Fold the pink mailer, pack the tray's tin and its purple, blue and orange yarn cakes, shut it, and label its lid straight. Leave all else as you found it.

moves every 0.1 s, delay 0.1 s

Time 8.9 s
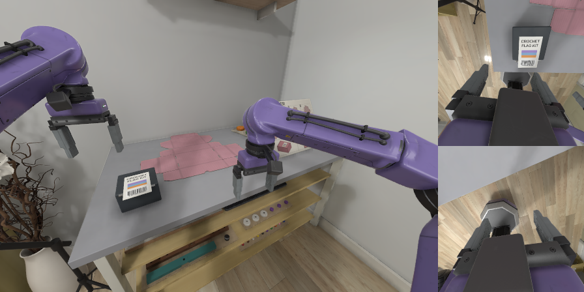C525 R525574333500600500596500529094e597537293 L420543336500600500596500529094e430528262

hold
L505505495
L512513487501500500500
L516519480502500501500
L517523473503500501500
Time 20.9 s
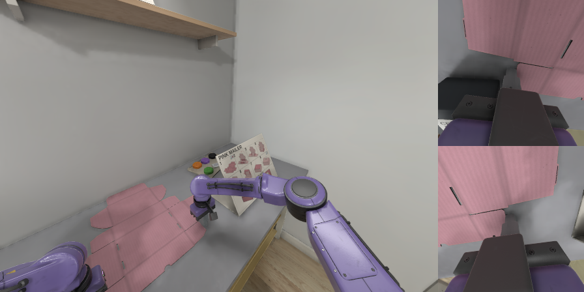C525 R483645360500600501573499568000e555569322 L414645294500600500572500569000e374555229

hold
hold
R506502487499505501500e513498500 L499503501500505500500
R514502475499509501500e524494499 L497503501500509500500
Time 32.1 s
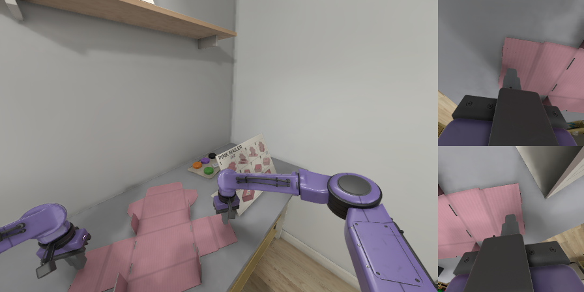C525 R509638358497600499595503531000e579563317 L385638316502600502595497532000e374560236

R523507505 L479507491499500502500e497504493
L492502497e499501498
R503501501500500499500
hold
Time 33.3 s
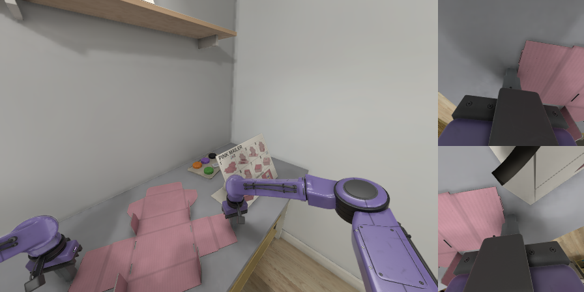C525 R516645358500600500595500531000e584565316 L380645313500600500595500532000e372563233

hold
hold
hold
R497490499500500499500 L503490501500500501500
R496480498501500497500 L504480502499500503500
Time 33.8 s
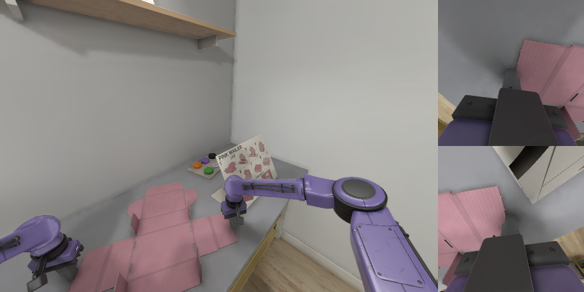C525 R515645358500600500595500531000e583565317 L381645313500600500595500532000e372563234

R492470497503499492500e484483501 L508471503497500508500
R488469495505500486500e472478502 L512468504495500514500
R483470495506500482500 L517470505494500518500
R481474494506500481500 L519474507494500519500
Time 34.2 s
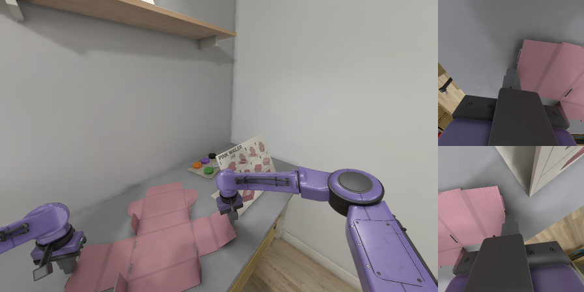C525 R513635358514599505594485531000e578559317 L383634314486599495594515532000e375557237

R482480494505500484500 L518481506495500517500e523478526
R487488495504500488500 L513488504496500512500
R502501501501500499500 L498501499499500501500
R516513505497499509500e531514502 L484513495503501490500
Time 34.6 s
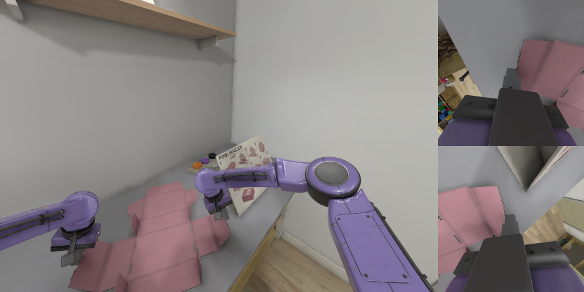C525 R508628356534594511589465529000e562551316 L388628316466593489588536530000e384548246

R523525507494499517500e550526502 L477525493506500483500
R520532506493500520500e549531500 L481532493507500480500
R512532504494500520500e539530499 L488532496507500481500
R505527502495500518500e530526498 L495527499506500483500
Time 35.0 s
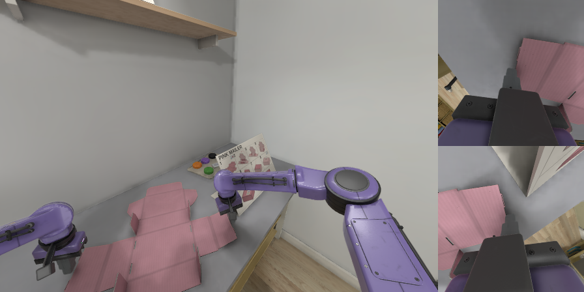C525 R515637358513599504594486531000e576558317 L381637313487599495594514532000e376556238

R498517500497500511500 L501517501504500489500
R496508498498500505500 L505507501
R494495498 L506495502
R494484498 L506485501
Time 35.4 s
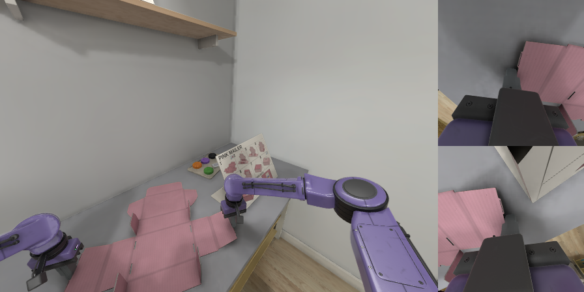C525 R515643358500600500595500532000e584565316 L381643313500600500595500532000e373563234

R491473497 L509473503
R488466495 L513465504
R482463494e490484499 L518463506e506486503
R477465492e486486500 L523465507
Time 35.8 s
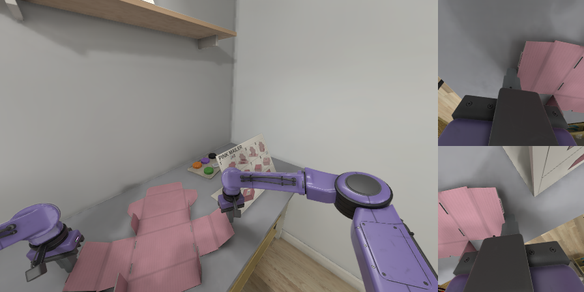C525 R511633357500600500595500532000e582561316 L385633315500600500595500532000e374559234

R473468491 L527469508
R471471490500500501500 L529471510500500499500
R469474490499500502500 L532474510500500498500
R467478489499500502500 L534477511501500497500
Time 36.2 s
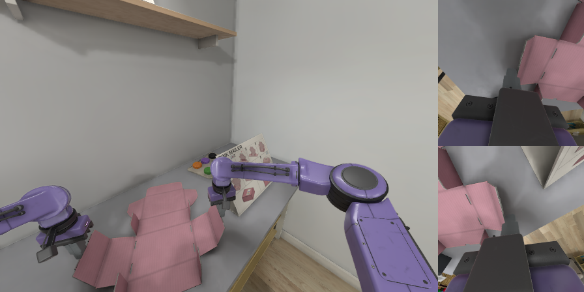C525 R501621354500600500595500532000e576555315 L395621318500600500595500532000e377553236

R464481488499500503500e476493502 L536482512501500497500
R462485487499500503500e476495502 L537485513501500497500
R461490487499500504500e475498502 L538490513501500497500e512494517
R461495487499500504500e473499502 L539495513501500496500
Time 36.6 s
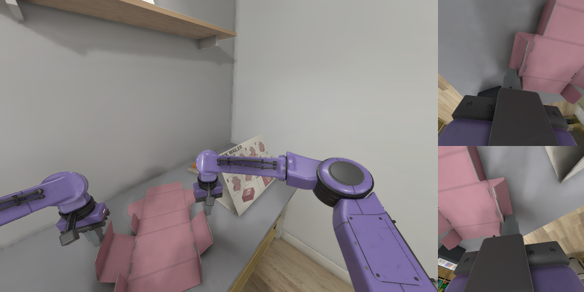C525 R487614349496600499595504532000e567551316 L408614323503600501595496532000e382548242

R461501487499500504500e473501502 L539501513501500496500
R461506487499500503500e473505503 L538506513501500496500
R466513489499500503500e476507503 L534512512501500497500
R474518492499500503500e482509503 L526517509501500497500
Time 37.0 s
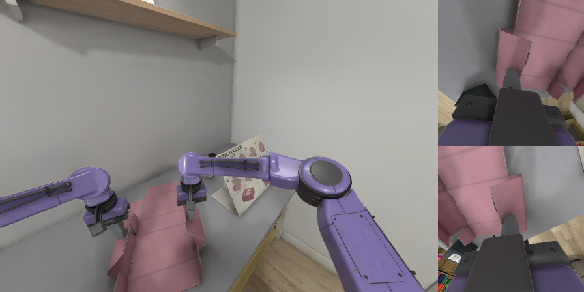C525 R473614344492600497594508532000e557551317 L423614328508600503594492532000e386546249

R494523499e498510504 L506522502
R514526505e514511505 L486526496
R526529509e523513506 L475529491
R526529509e522513505 L475530491
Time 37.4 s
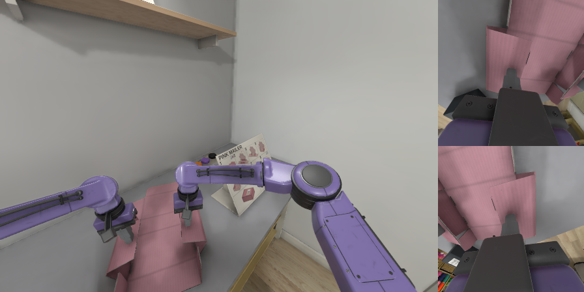C525 R472623344490599497594510532000e554555318 L424623328510599503594490532000e387549252

R517521506 L483521494
hold
hold
hold
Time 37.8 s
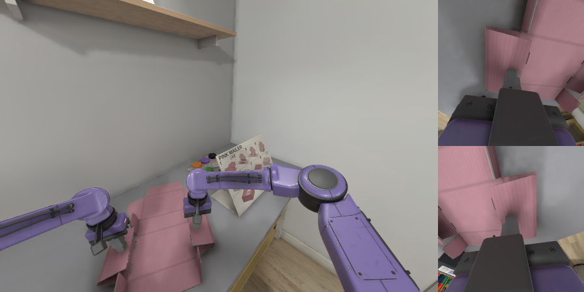C525 R478630346490599497594511532000e560558319 L418630326510599503594490532000e383553249

R504485503501493500500 L495485499501507500500
R509470506501485500500 L490469498501515501500
R517461508502480500500 L482460495502519502500
R521462508502479500510e517493496 L479461491501520502500
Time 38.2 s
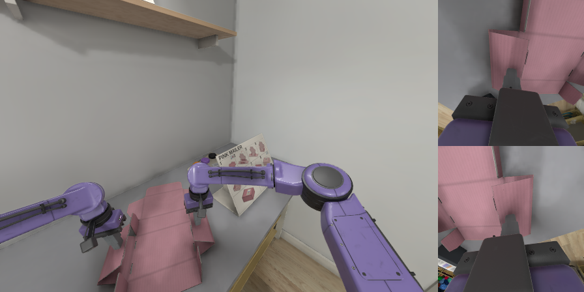C525 R480623347490599497590510543000e562557318 L416623325510599503597490521000e382552247

R517465506502479500508e514496497 L483465486501520502500
R508469502502479501516 L491468482501520501500
R496477497502479501500 L502478476500520501500e492501481
R486486493502479502511 L511488472499520500500e492504483
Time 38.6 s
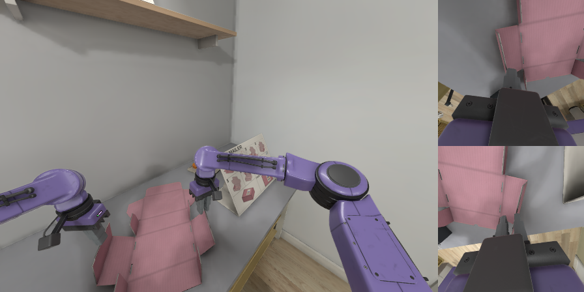C525 R485610349490599497575510566016e567554317 L410610320509600503600492495000e379550239

R477495491502479502500 L517499469499520500500e492506485
R471502491502480503512 L520504469498520500500e493505486
R468506490502480503500 L521507468498520500500
R468507489502480503510 L521507468498520499500
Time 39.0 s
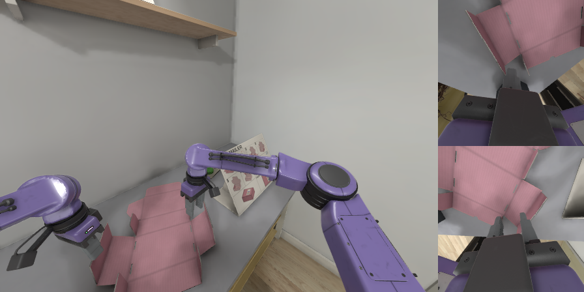C525 R476608346488599496554509584039e562555318 L417609308508600500595492469000e376551233

R469508489502479503500 L520509469498520499500
R469509489502479504509 L519511471498520499500
R470514490502479504500e479517504 L518514474498520499500
R471519490503480504507e480520504 L517516476498520499500
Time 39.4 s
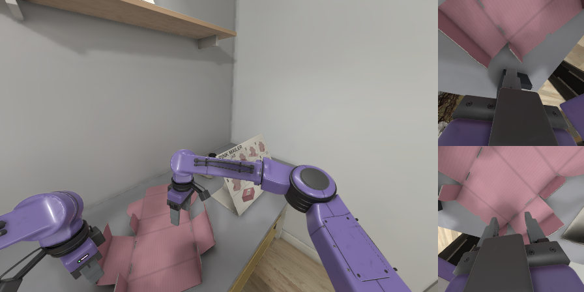C525 R464611342486599495528509595058e553558319 L424613297509600495583490446000e375553229

R473523491503480504500 L516518477498519499500
R473524491503480504508 L516518477498519499500
R474525491503480504500 L516518477498519499500
R474525491504480504508 L515519480498520499500e496511504
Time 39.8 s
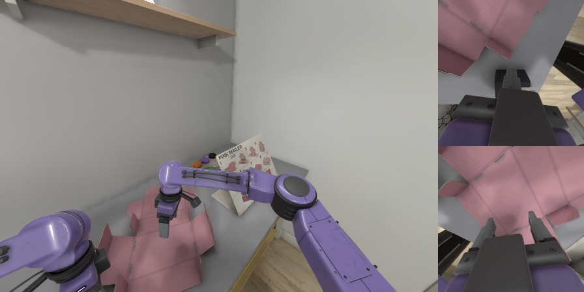C525 R454620338482598494502506600073e546566320 L430619288508599491567488427000e373556228

R474526491504480504500 L512525488499520499500e498512510
R474528491503480504503 L508530497500520499500
R479537493502484503500e481528498 L505535505501520500500
R485543495502489502500e487529498 L504535509501518501500
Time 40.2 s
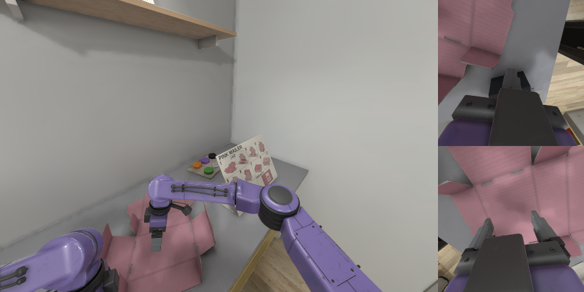C525 R444630335480598493475502597084e538573320 L434629284506599488545487412000e373560232

R492533497501494501500 L503524508501512501500
hold
hold
L500499499
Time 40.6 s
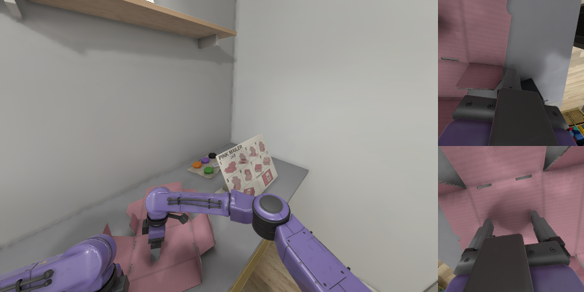C525 R441641333479597492468501595084e534581319 L435637287503599488532488406000e374563237

hold
R500506502 L500501503
R500515504500499500500 L499501509500499500500
R500518504 L498497513501499500500
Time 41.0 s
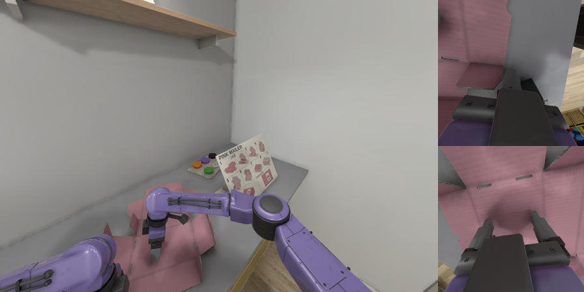C525 R441642334479598492468500595084e534581319 L435637287504599488533488406000e374563238

R500512503 L497488514503499501500
R501510502500499500500 L495481515505500501500
L493477518505500502500
L492478522506500502500
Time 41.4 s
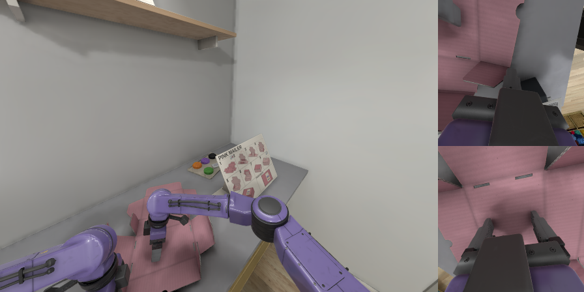C524 R440643336478597493467500594083e533583320 L434633293503600493533492406000e374561240

L491480526506500502500
L490485528505500502500e503497505
L489488530
L489493531
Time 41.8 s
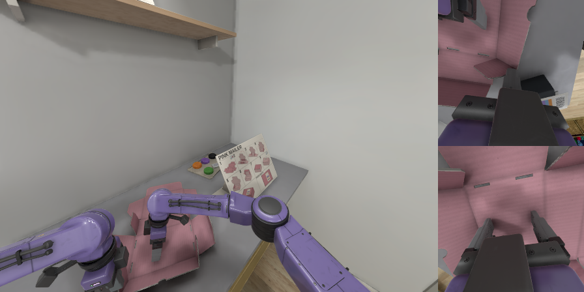C524 R440643336478597493467500594083e533583320 L431625301500600499533499406000e375558240

L488498532
L488504532501500500500
L489509530
L491511525
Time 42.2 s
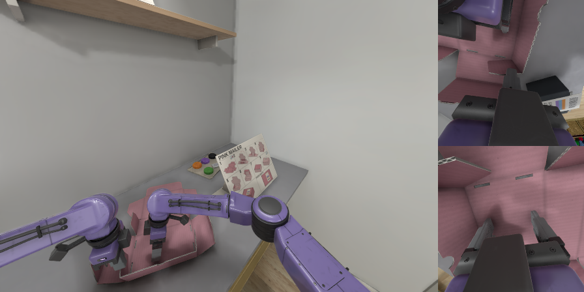C524 R440643336478597493467500594083e533583320 L427624312500600499534499406000e378558245

L494509516
L497495505501500501500e499502500
L500474498503500501500
L496467507504500501500
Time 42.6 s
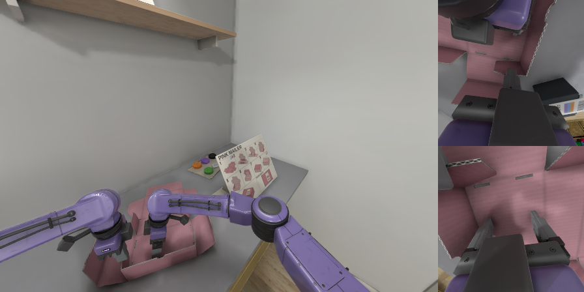C524 R440643335478597493467500594083e533583319 L425624317500600500534500406000e379559248

L489478529503500501500
L482495550
L479505560e519509535
L479507562501500500500
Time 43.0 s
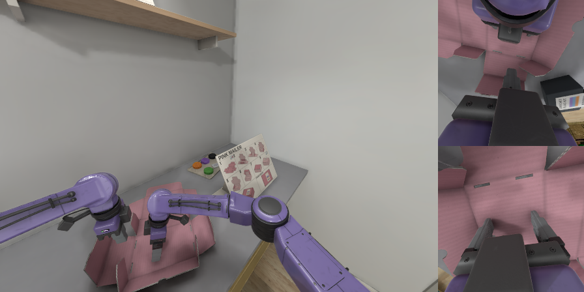C524 R440644335478597493467500594083e533583319 L421617328499600503534504406000e382556251

L478508561
L478508561502500501500
L478509562502500501500
L480511557502500501500e541523539
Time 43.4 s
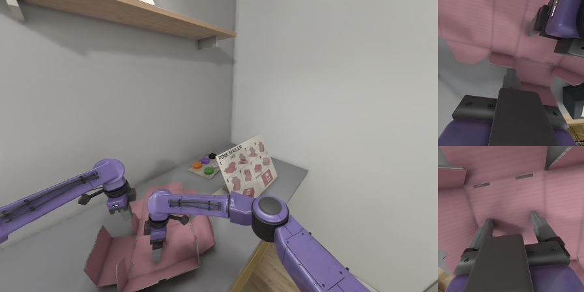C524 R441644335478597493467500594083e533583319 L413619350498600504534504406000e392560265

L484515548502500501500e542525534
L486518540502500501500e546528531
L491530526
L497546511
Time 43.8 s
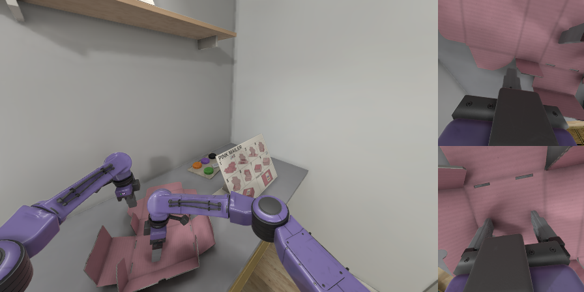C524 R440644335478597493467500594083e533583319 L407624367498600506534506406000e408570279

L500546501
L500528499
hold
hold
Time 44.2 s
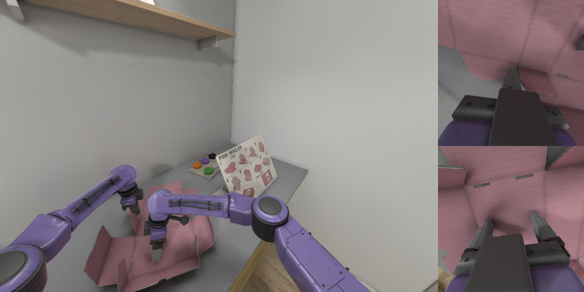C524 R441644335478597493467500594083e533583319 L407637368497600506534507406000e410576281

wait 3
L499502502
L499503503
hold
hold
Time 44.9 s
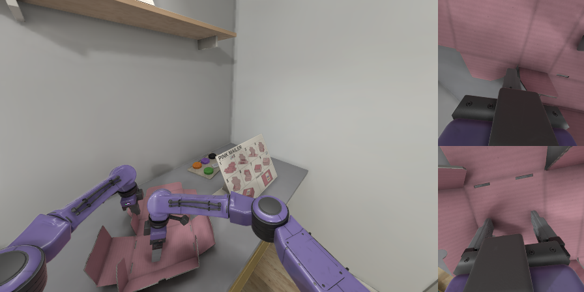C524 R440644335478597493467500594083e533583319 L407637368497600507534507406000e410577281

hold
L500502498
L501502495
L502493491502500500500
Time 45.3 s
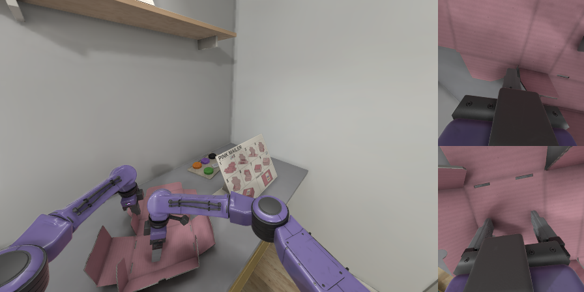C524 R440644335478597493467500594083e533583319 L407638368497600507534507406000e410577281

L503482490503500501500
L505476486504500501500e472479481
L506477484504500501500
L507480480504500501500
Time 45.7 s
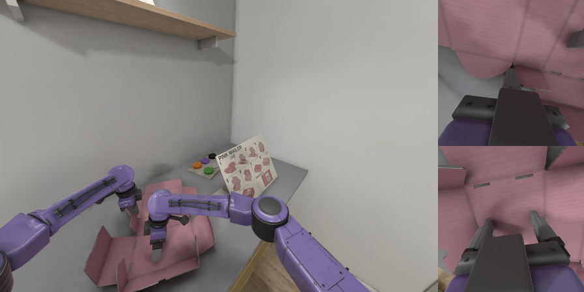C524 R440644335478597493467500594083e533583319 L408632364496599510533511406000e401570275

L508483477504500501500
L510488474504500501500
L510492472503500501500
L510498471503500501500e480492476
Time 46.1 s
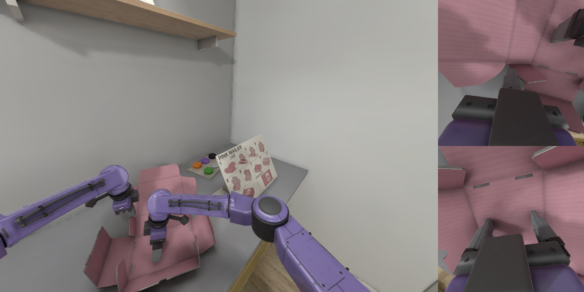C525 R441644335479597492466500594083e533583319 L411625355494598517533518408000e391563266

L510503471503500501500e481497477
L510509472503500501500
R500506502 L509514475503501501500
R502490501501500499500e504495501 L506514484
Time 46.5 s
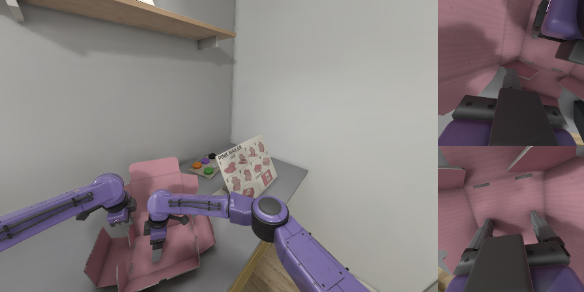C524 R440644335478597492466500594083e533583320 L415623344492597523533525409000e384560257

R505470501502500499500e509484502 L502511494500500500500
R512454500505501500500e516474505
R520451498507501500500 L499506501
R527453496510501499500
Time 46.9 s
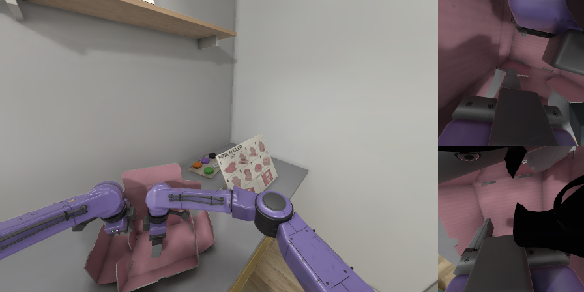C525 R443634335479598495466497594084e536578320 L417625339491596525533527409000e382559253

R532457495512501499492
R538466494514502498500e538471500
R543476493516502498492e542475498
R547485492517502498500e543479496
